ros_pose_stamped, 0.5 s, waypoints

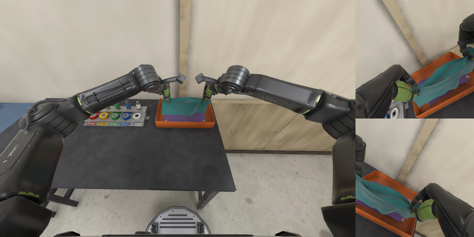R 577 -135 1044, 15 15 -98, 99 -2 15, 0, tips 16 40 123, 17 55 124, 7 45 62, -10 43 56, -22 42 51. L 575 45 1044, 13 -15 -98, -99 3 -14, 0, tips 14 -37 125, 16 -52 126, 6 -45 63, -11 -43 56, -22 -42 51. Base. Head 0 46. Camera 105 -1 1396, 69 0 -72, 0 -100 0
right_pose: {position: {x: 0.5766, y: -0.1346, z: 1.0439}, orientation: {x: 0.705, y: 0.701, z: 0.105, w: 0.001}}
right_gripper: {position: 0.0000}
right_thumb: {thumb_x: 0.0160, thumb_y: 0.0403, thumb_z: 0.1235}
right_index: {index_x: 0.0175, index_y: 0.0551, index_z: 0.1243}
right_middle: {middle_x: 0.0066, middle_y: 0.0448, middle_z: 0.0623}
right_ring: {ring_x: -0.0097, ring_y: 0.0426, ring_z: 0.0557}
right_little: {little_x: -0.0217, little_y: 0.0416, little_z: 0.0508}
left_pose: {position: {x: 0.5754, y: 0.0449, z: 1.0442}, orientation: {x: 0.688, y: -0.719, z: 0.102, w: 0.005}}
left_gripper: {position: 0.0000}
left_thumb: {thumb_x: 0.0144, thumb_y: -0.0373, thumb_z: 0.1252}
left_index: {index_x: 0.0164, index_y: -0.0523, index_z: 0.1259}
left_middle: {middle_x: 0.0063, middle_y: -0.0449, middle_z: 0.0630}
left_ring: {ring_x: -0.0105, ring_y: -0.0431, ring_z: 0.0557}
left_little: {little_x: -0.0220, little_y: -0.0419, little_z: 0.0508}
base: {forward: 0.0000, left: 0.0000, turn_left: 0.000}
head: {pan: -0.001, tilt: 0.801}

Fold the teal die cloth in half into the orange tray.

right_pose: {position: {x: 0.5931, y: -0.1355, z: 1.0108}, orientation: {x: 0.705, y: 0.701, z: 0.107, w: 0.002}}
right_gripper: {position: 0.0001}
right_thumb: {thumb_x: 0.0172, thumb_y: 0.0586, thumb_z: 0.1158}
right_index: {index_x: 0.0195, index_y: 0.0388, index_z: 0.1171}
right_middle: {middle_x: 0.0066, middle_y: 0.0448, middle_z: 0.0622}
right_ring: {ring_x: -0.0101, ring_y: 0.0424, ring_z: 0.0559}
right_little: {little_x: -0.0213, little_y: 0.0417, little_z: 0.0510}
left_pose: {position: {x: 0.5928, y: 0.0434, z: 1.0104}, orientation: {x: 0.688, y: -0.718, z: 0.104, w: 0.004}}
left_gripper: {position: 0.0004}
left_thumb: {thumb_x: 0.0160, thumb_y: -0.0502, thumb_z: 0.1214}
left_index: {index_x: 0.0187, index_y: -0.0383, index_z: 0.1212}
left_middle: {middle_x: 0.0063, middle_y: -0.0450, middle_z: 0.0629}
left_ring: {ring_x: -0.0107, ring_y: -0.0434, ring_z: 0.0554}
left_little: {little_x: -0.0215, little_y: -0.0416, little_z: 0.0513}
base: {forward: 0.0000, left: 0.0001, turn_left: 0.000}
